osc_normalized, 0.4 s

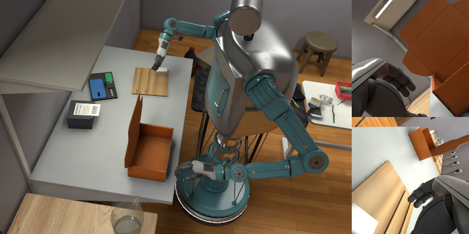R 329 -411 892, 36 -8 -93, 29 96 3, 75, tips 15 2 124, 21 92 125, 4 92 125. L 346 319 902, 65 -17 -74, -72 19 -67, 45, tips 15 -17 124, 21 -77 125, 4 -76 125. Base. Camera 643 1044 2054, -21 -66 -73, -97 21 10

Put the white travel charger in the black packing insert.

[-0.293, -0.088, 0.004, -0.064, -0.069, 0.255, -0.55, 0.000, 0.000, 0.000, 0.000, 0.000, 0.000, 0.000, 0.000, 0.000, 0.000, 0.000, 0.000, 0.000, 0.000, 0.000, 0.06, 0.000, 0.000, 0.000, 0.000, 0.000, 0.000, 0.000, 0.000, 0.000, 0.000, 0.000, 0.000]
